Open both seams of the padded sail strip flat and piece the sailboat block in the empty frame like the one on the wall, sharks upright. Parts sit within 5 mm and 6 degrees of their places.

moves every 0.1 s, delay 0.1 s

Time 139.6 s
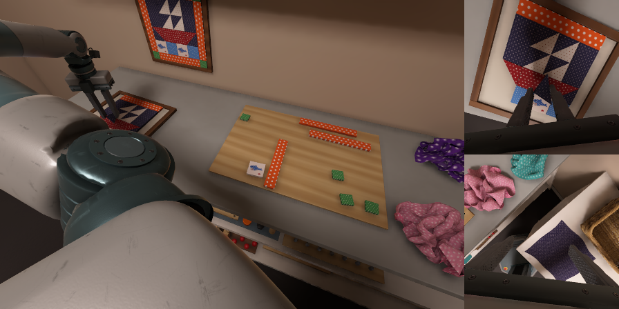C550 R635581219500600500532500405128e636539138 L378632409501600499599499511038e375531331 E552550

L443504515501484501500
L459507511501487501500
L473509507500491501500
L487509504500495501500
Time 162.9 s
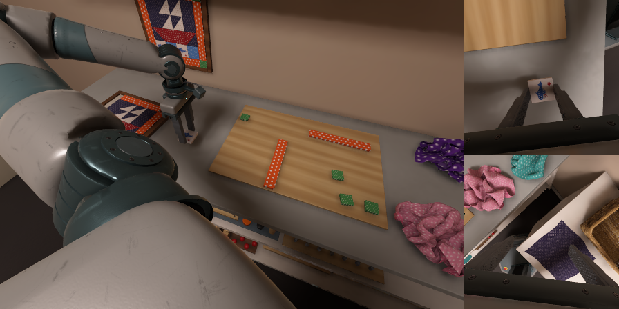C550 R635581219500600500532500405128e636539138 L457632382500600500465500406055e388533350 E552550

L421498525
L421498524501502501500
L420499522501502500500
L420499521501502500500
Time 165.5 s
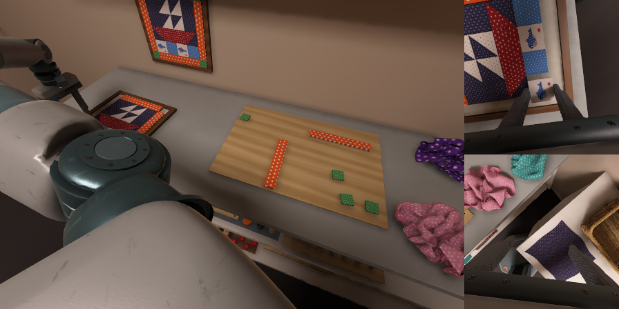C550 R636581219500600500532500405128e636539138 L352637406500600500457500410055e373538329 E552550

L501498498
hold
hold
hold
L501503498
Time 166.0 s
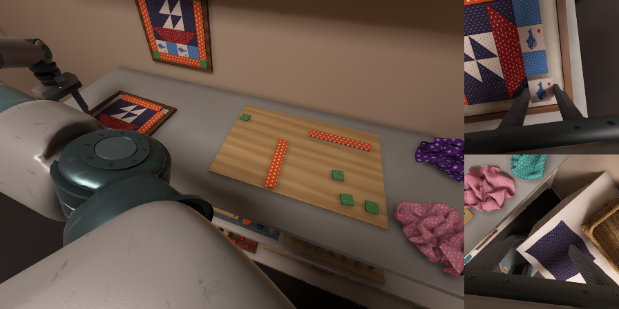C550 R636581219500600500532500405128e636539138 L352636405500600500457500410055e373538329 E552550

L502507498
L503510499
L503509499
L504507500
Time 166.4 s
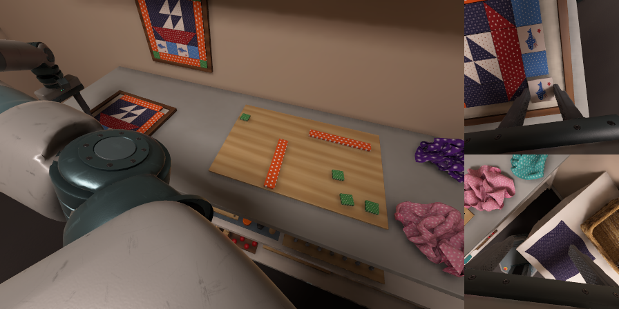C550 R636581219500600500532500405128e636539138 L353639405500600500457500410055e373539329 E552550

L504505500
L504503500
L503502500
hold
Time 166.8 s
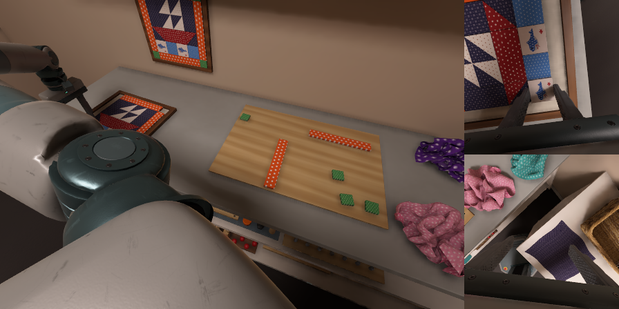C550 R636581219500600500532500405128e636539138 L355641406500600500457500410055e373540330 E552550

L501500500500500500510
L500499499500500500509
hold
hold
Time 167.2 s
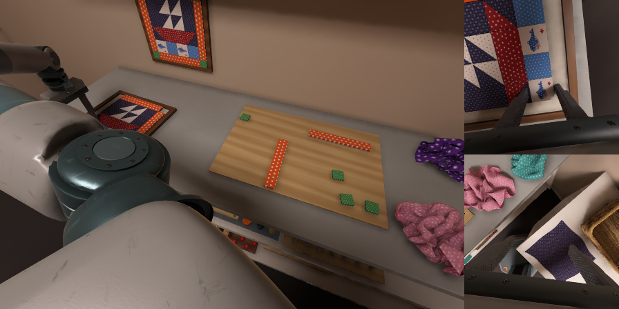C550 R636581219500600500532500405128e636539138 L355642406500600500457500410064e373540330 E552550

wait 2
L502490499
L506482499
L522475497
L540475495
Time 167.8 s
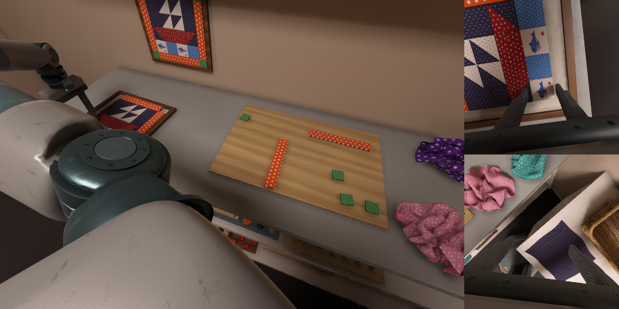C550 R636581219500600500532500405128e636539138 L356638406500600500457500410064e373539329 E552550

L559479494
L571485493500499500486
L578492493
L581496492500499499500
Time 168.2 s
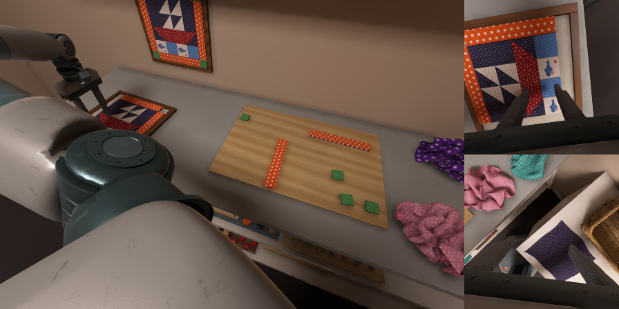C550 R636581219500600500532500405128e636539138 L380632404499600500458499409050e374529327 E552550

L582498492
L582499492
L582500492
L582500492500499499500
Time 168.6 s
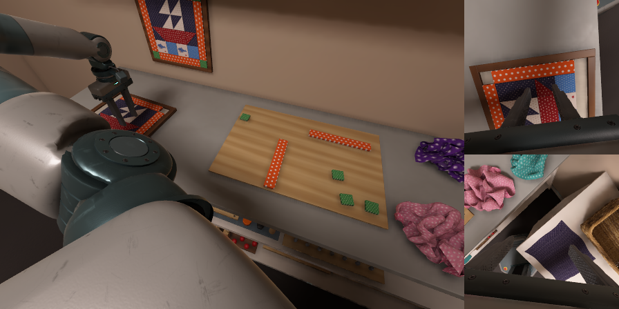C550 R635581219500600500532500405128e636539138 L408631402499600500458500409050e377526332 E552550

L581499493
L581499493
L581499493
L582500492
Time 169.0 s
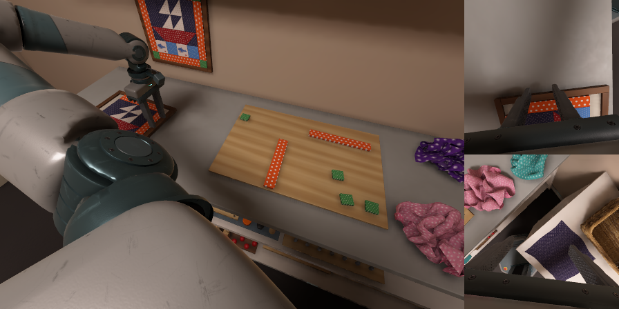C550 R635581219500600500532500405128e636539138 L437631399499600500459500409050e384529343 E552550

L581500492500499499500
L581499492
L581499492
L581499493
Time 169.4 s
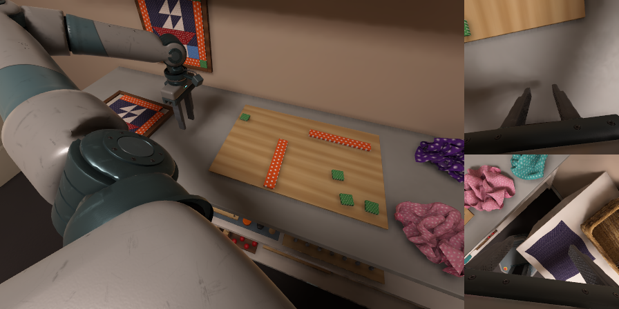C550 R635581219500600500532500405128e636539138 L465631397499600500460500409050e394539357 E552550

L581500493500499500500
L581500493
L581499493
L581499493e568544536
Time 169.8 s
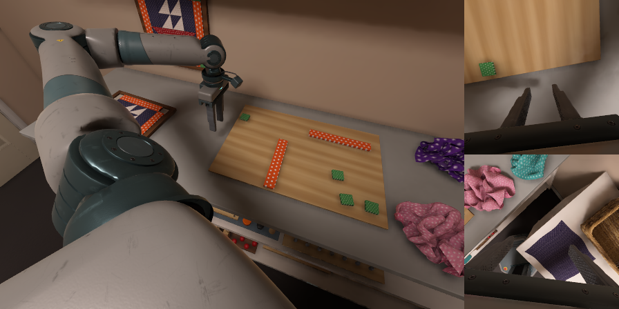C550 R635581219500600500532500405128e636539137 L493632395499600500461500408050e412556372 E552550

L581499492
L581499492500499499500
L581499492
L581499493
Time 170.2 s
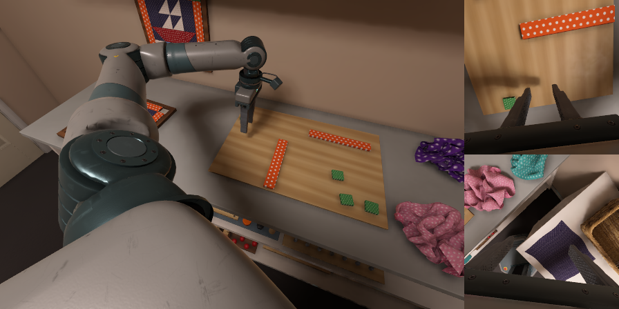C550 R635581219500600500532500405128e635539137 L518632392499600500461499408050e430566380 E552550

L581499493
L581499493
L581499493501499500500
L581499492
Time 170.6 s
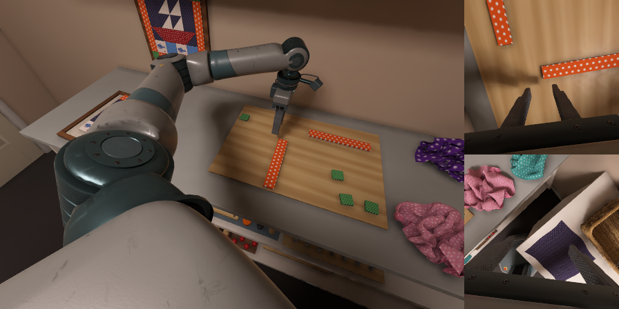C550 R635581219500600500532500405128e635539137 L550632390499600499462499408050e466576385 E552550

L580499492
L580499493
L579499493
L576500494501499499500
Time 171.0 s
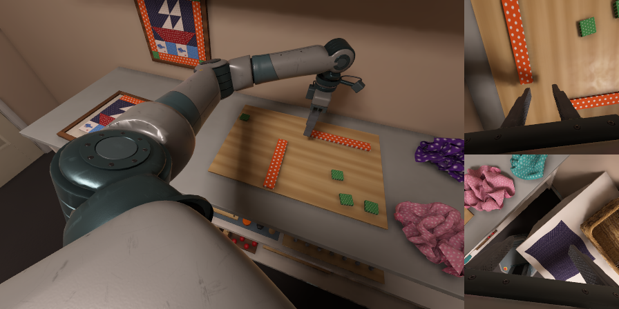C550 R635581218500600500532500405128e635539137 L574632388499600499462499407050e487578382 E552550

L568500494e569491477
L557501496
L542504497
L527507499
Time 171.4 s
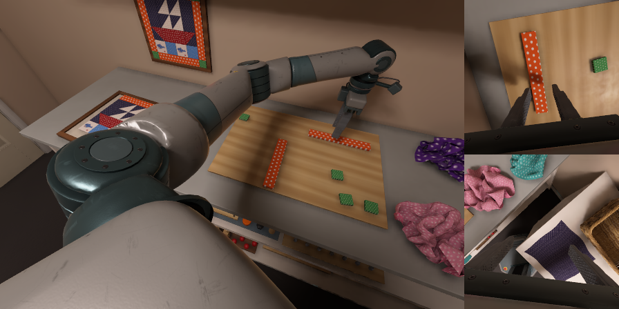C550 R635581218500600500532500405128e634539137 L597632386499600499463499407050e512575375 E552550

L513508500
L505506501
L500504501
hold
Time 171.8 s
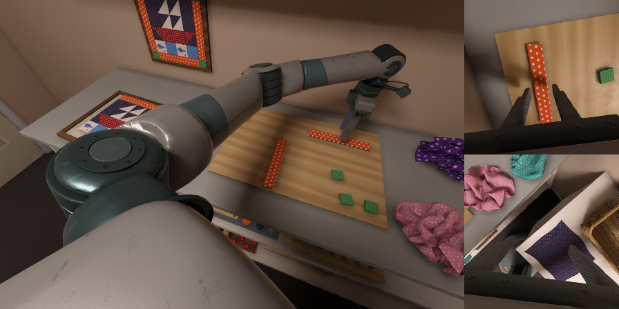C550 R635581218500600500532500405128e635539137 L603635385499600500463500407050e519575371 E552550

L498501500
hold
hold
hold
hold
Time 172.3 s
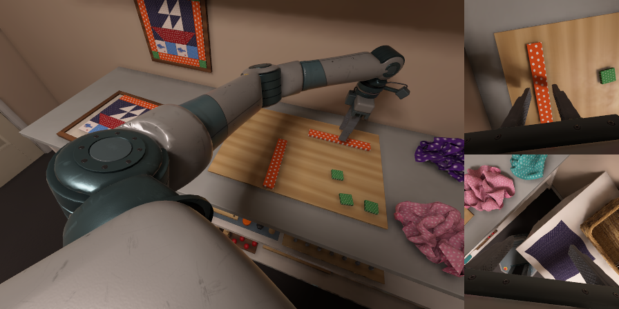C550 R635581218500600500532500405128e635539137 L603635385500600500463500407050e519576371 E552550

hold
hold
L498500501
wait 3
L498505500
L498511500
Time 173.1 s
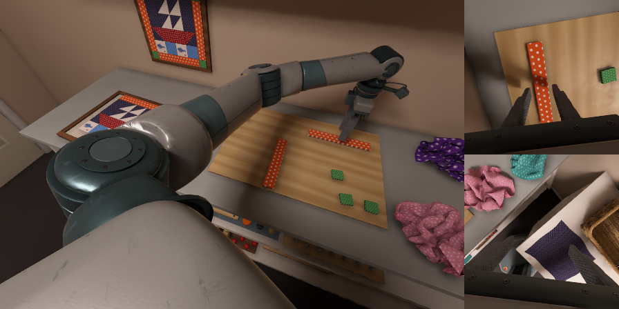C550 R635581218500600500532500405128e635539137 L603636386500600500463500407050e519576371 E552550

L498515501
L498515500
L498511500
L499507500
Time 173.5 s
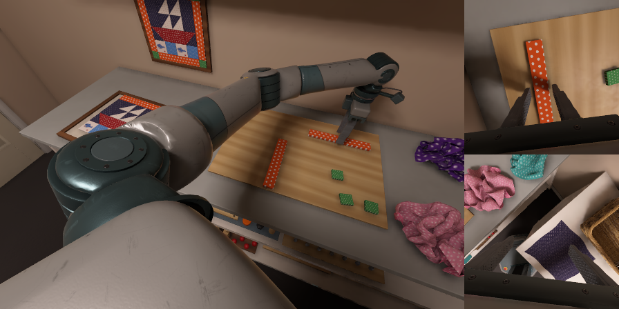C550 R635581218500600500532500405128e635539137 L602641386499600500463500407050e518578370 E552550

L499503500
hold
hold
L499500500500500500480
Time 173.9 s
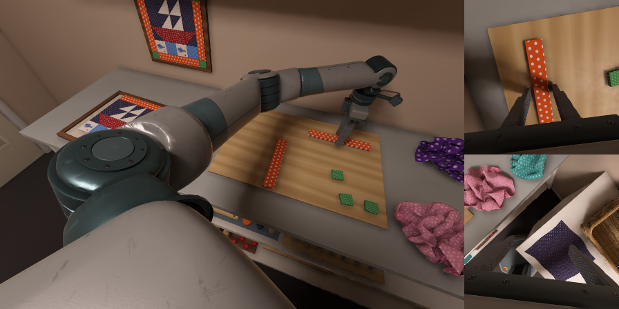C550 R635581218500600500532500405128e635539137 L602642386500600500463500407050e519579370 E552550

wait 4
L499500500500500500492
hold
hold
L499491500
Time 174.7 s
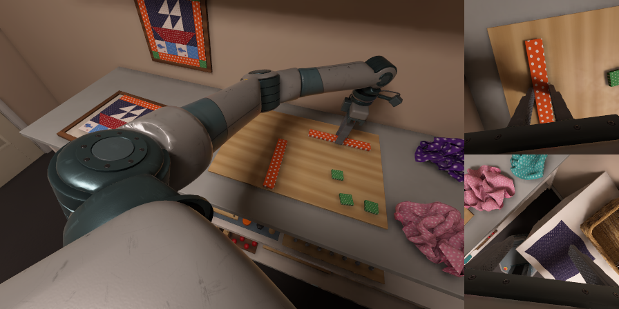C550 R635581218500600500532500405128e635539137 L602642386499600500463500407035e519579370 E552550

L499482500
L499471500
L498468499
L498476500
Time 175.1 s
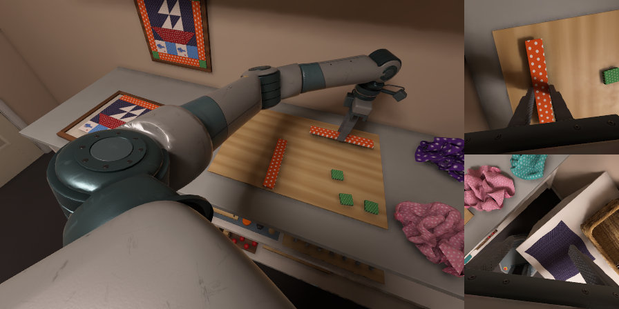C550 R635581218500600500532500405128e635539137 L602636386500600500463500407035e519577371 E552550

L498487500
hold
hold
hold
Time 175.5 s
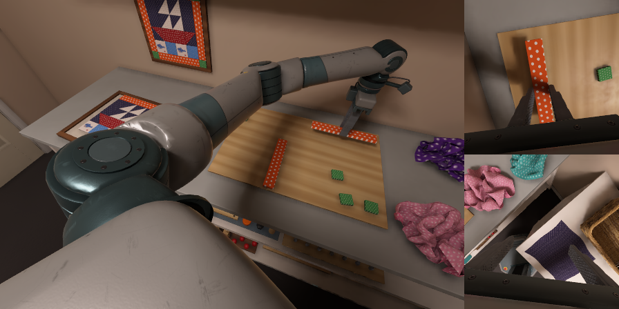C550 R635581218500600500532500405128e635539137 L602632386499600500463500407035e519574371 E552550

B499501500
B495507500
B488520500
B480534500
B474543500
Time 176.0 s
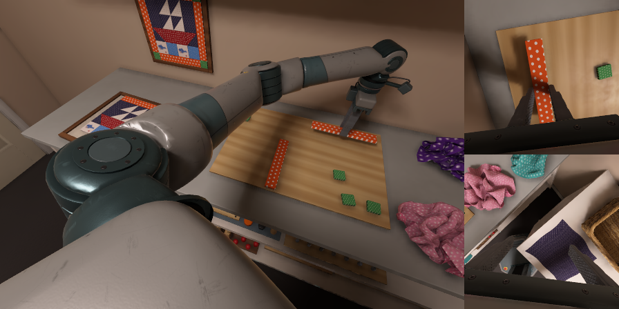C550 R634582219499600500532501405128e630538139 L601632386499600500463500407035e514574373 E552550

B471547501
B472546501
B476540500
B483529500
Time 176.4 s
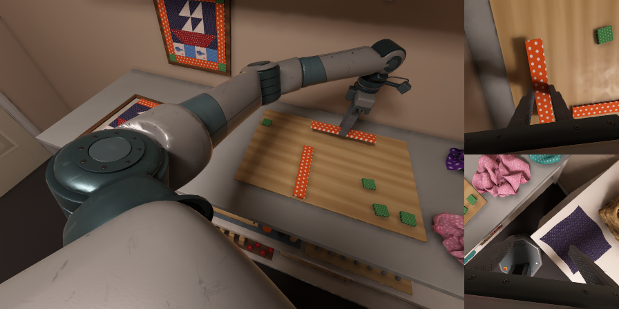C550 R635580218500600500532500405128e634539137 L603632386500600500463500407035e518574372 E552550

B491514500
hold
hold
hold
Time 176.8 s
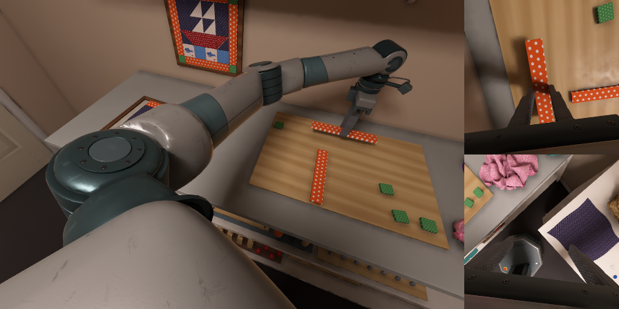C550 R635580218500600500532500405128e636539137 L603632386500600500463500407035e521574370 E552550

hold
hold
L497499500
hold
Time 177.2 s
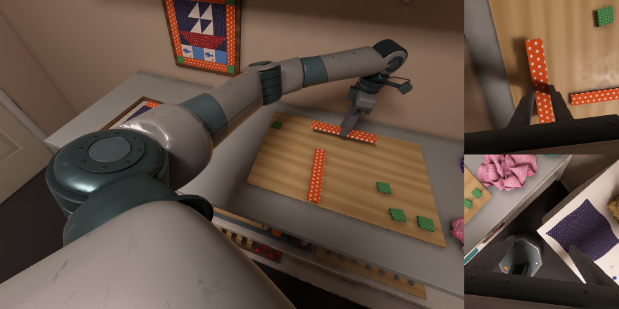C550 R635580218500600500532500405128e635539137 L602632386499600500463500407035e519574371 E552550

hold
hold
hold
hold
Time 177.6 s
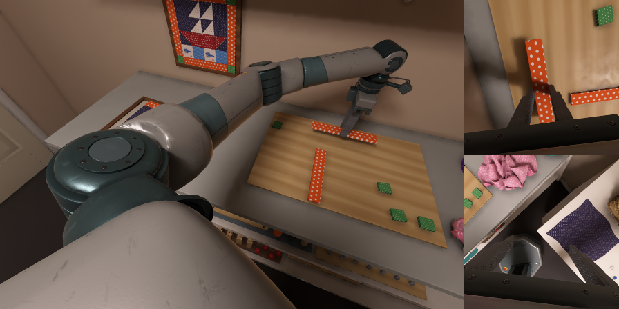C550 R635581218500600500532500405128e634539137 L602632386499600500463500407035e519574371 E552550

L489499501
L478499503
L459499506500497500500
L445499508499494500500
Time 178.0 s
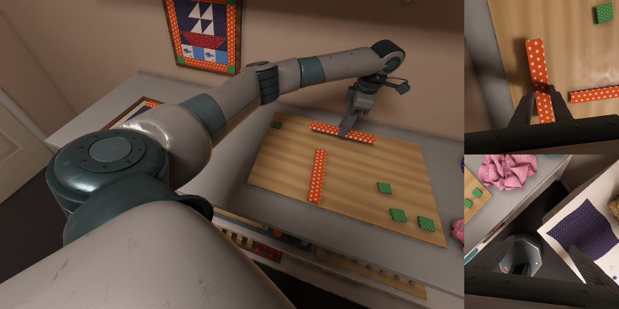C550 R635581218500600500532500405128e634539137 L598632386500600501463500407035e512576374 E552550

L430499510499489500500
L421499511499486500500
L416499511499484500500
L414499511499484501500
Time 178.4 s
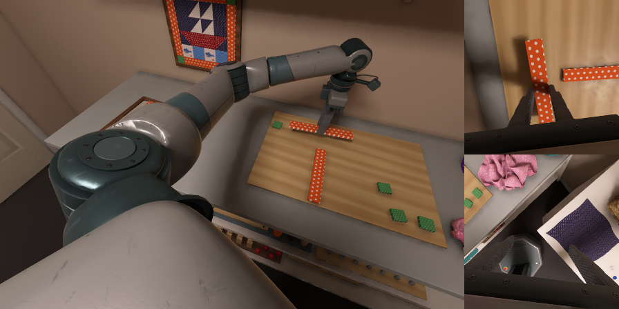C550 R635581218500600500532500405128e635539137 L575632390500600501475501403035e487579382 E552550

L414499511499483501500e420496509
L414498511499483501500e419490505
L414498512500483501500
L414499512500483501500
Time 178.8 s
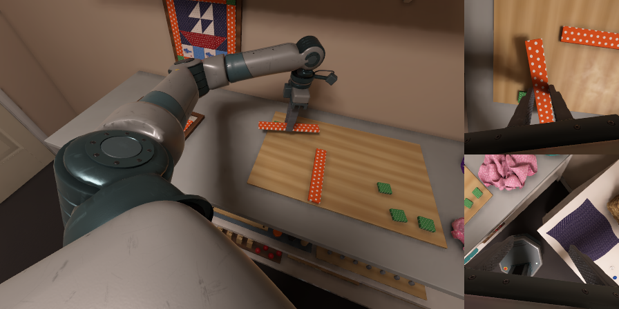C550 R635581218500600500532500405128e635539137 L546632394500600500495500400035e458577384 E552550

L414499511499483501500
L415499511499483500500
L415498511499483500500
L415498511500484500500
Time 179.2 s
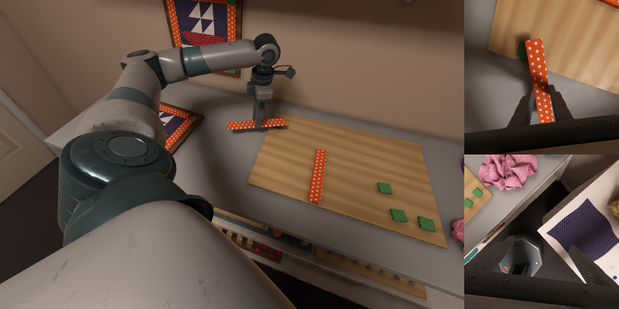C550 R635581218500600500532500405128e635539137 L520632398500600500513500401035e437571381 E552550

L415498511500484501500
L416498511500484501500
L416498511500483501500
L416498511500483500500
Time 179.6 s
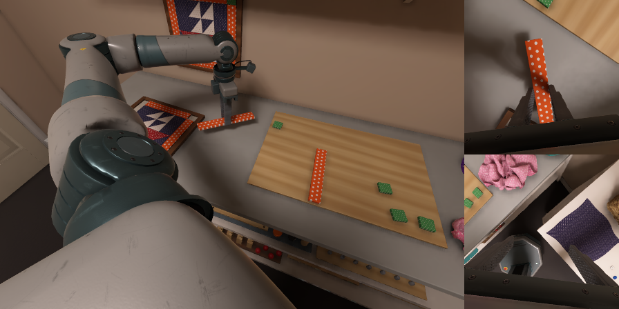C550 R635581219500600500532500405128e635539137 L488632403500600500535500406035e407552369 E552550

L416498511500483500500e457452463
L416498511500483500500e464458464
L416498511501483500500e468465464
L416498511501483501500
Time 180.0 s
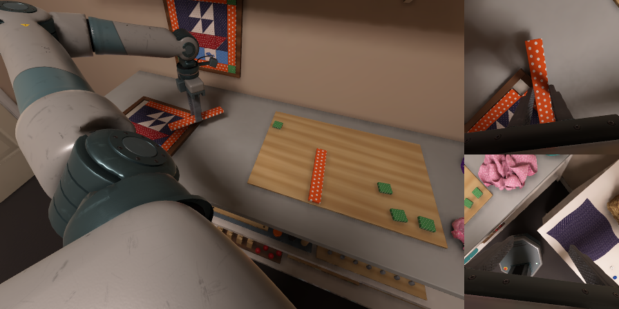C550 R635580219500600500532500405128e636539138 L462631406500600499551500414035e396539359 E552550

L415498511500484501500
L415498511500484501500
L415498511500484500500
L416498511501483501500
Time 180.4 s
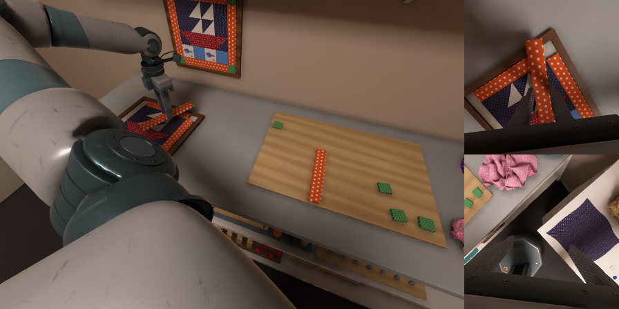C550 R635581219500600500532500405128e636539138 L429631411500600499569500427035e386528346 E552550

L417498511501483501500
L419498510501483501500
L427500509500483501500
L438503508500484501500
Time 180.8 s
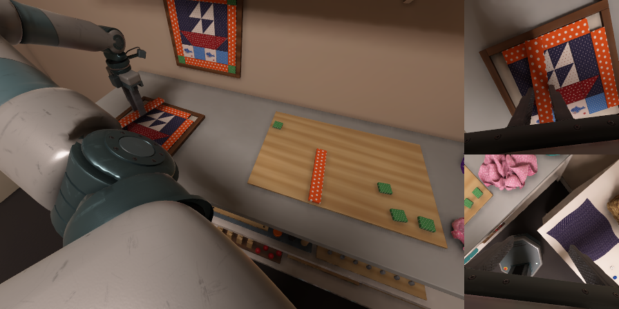C550 R635581219500600500532500405128e636539138 L404631415500600500581500441035e383526342 E552550

L455507506500487501500
L471510503501491501500
L486509501501495501500
L494506499
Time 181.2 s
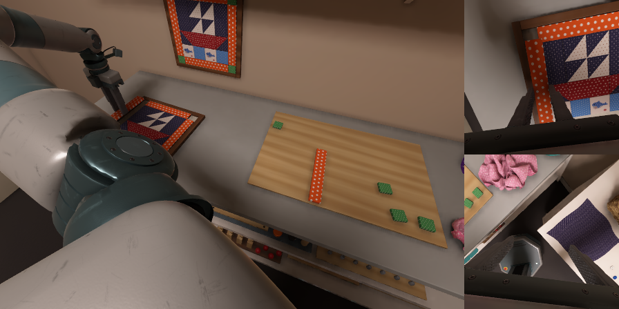C550 R635581219500600500532500405128e636539138 L386634417500600500590500456035e383529341 E552550

L498503499
hold
L500500499
hold
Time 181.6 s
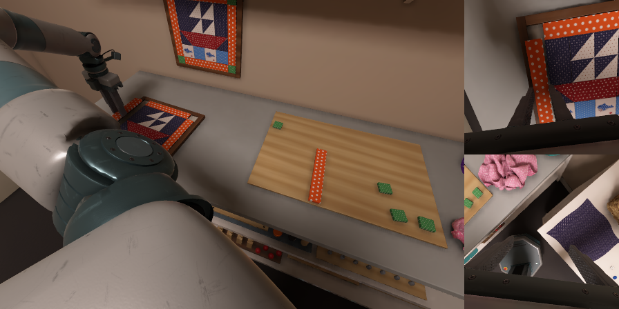C550 R635581219500600500532500405128e636539138 L385636418499600500590501457035e383530342 E552550

hold
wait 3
L501498498
hold
hold
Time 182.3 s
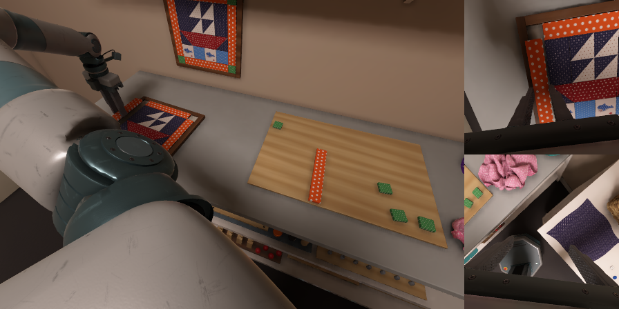C550 R635581219500600500532500405128e636539138 L385636418499600500590501457035e383529342 E552550

hold
L500504498
L500509498
L501511498
L502509498
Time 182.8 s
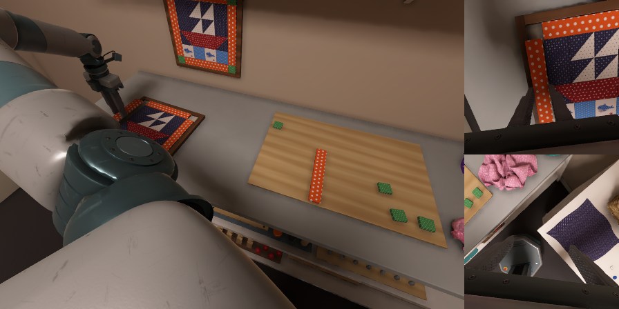C550 R635581219500600500532500405128e636539138 L386638417499600500590501457035e383530342 E552550

L503506498
L503505497
L502503498
L500503498
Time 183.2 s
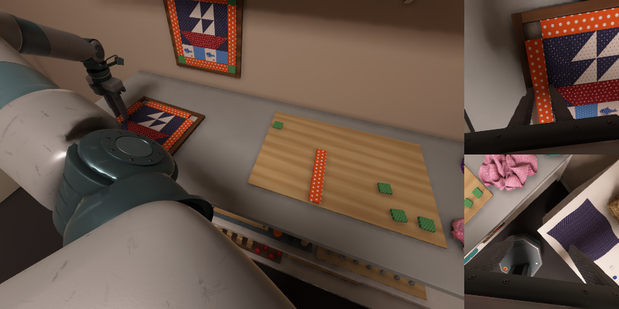C550 R635581219500600500532500405128e636539138 L386641417499600500590501457035e383531343 E552550

L500502499
L500501499500500499510
L500500499500500499509
hold
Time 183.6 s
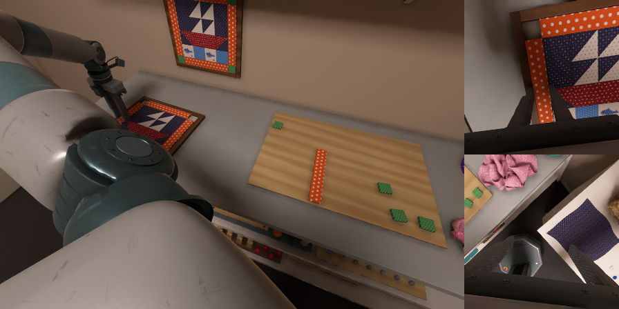C550 R635581219500600500532500405128e636539138 L386642417499600500590500457045e383532343 E552550

hold
hold
hold
L501489499
L506480497
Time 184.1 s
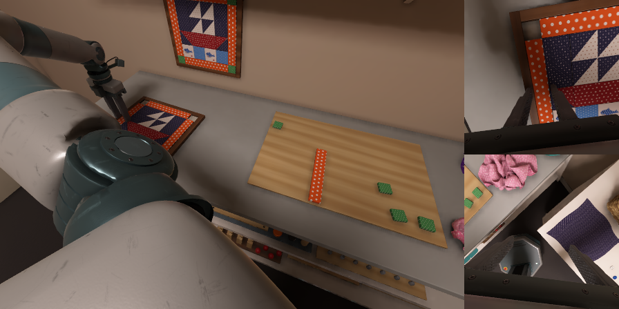C550 R635581219500600500532500405128e636539138 L386642417500600500590500457044e383532343 E552550

L521473491
L539473484500499500500
L558478477
L570485473500499500506e502483495
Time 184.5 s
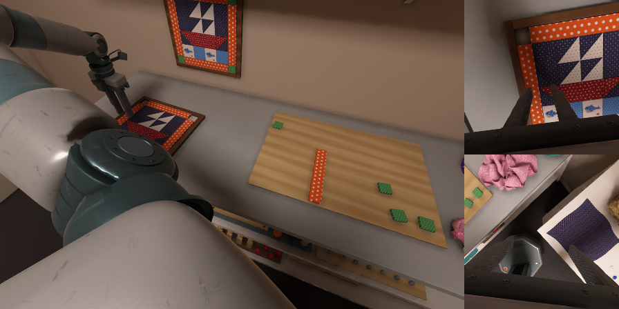C550 R635581219500600500532500405128e636539138 L395634414500600500590500457044e382527340 E552550

L577492470e505488501
L579496470e507494507
L579499469e510499513
L579500469500499499500e511504517
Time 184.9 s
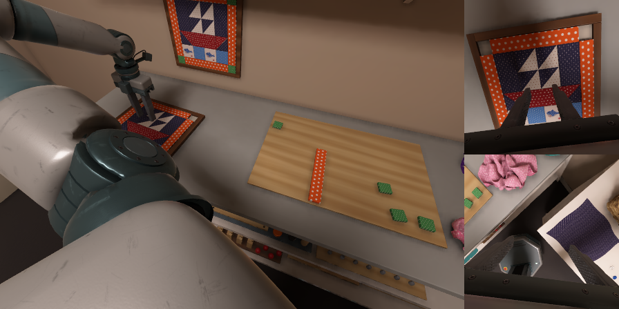C550 R635581219500600500532500405128e636539138 L425631403499600500591501458050e385521341 E552550

L579500469e514510522
L579500469500499499500e516518527
L579500469499499499500
L579499469
